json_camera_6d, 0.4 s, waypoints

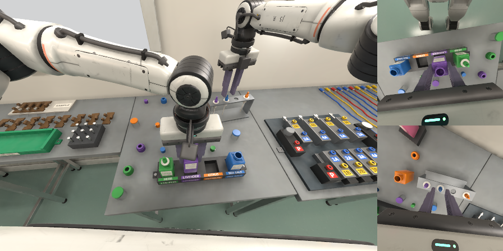R 172 -143 556, 0 64 76, 94 -27 22, 32. L 5 100 395, 0 64 77, -100 7 -6, 43. Base. Camera 485, 0 -64 -77
{"right": {"position": [0.172, -0.143, 0.556], "rotation": [-0.346, -0.717, 0.606, 0.938, -0.266, 0.221], "gripper": 0.032}, "left": {"position": [0.005, 0.100, 0.395], "rotation": [0.090, 0.766, -0.637, -0.996, 0.069, -0.059], "gripper": 0.043}, "base": [0.000, 0.000, 0.000]}

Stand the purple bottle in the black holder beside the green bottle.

{"right": {"position": [0.173, -0.125, 0.579], "rotation": [-0.345, -0.718, 0.605, 0.938, -0.266, 0.221], "gripper": 0.032}, "left": {"position": [0.006, 0.117, 0.416], "rotation": [0.090, 0.765, -0.637, -0.996, 0.068, -0.058], "gripper": 0.038}, "base": [0.000, 0.000, 0.000]}
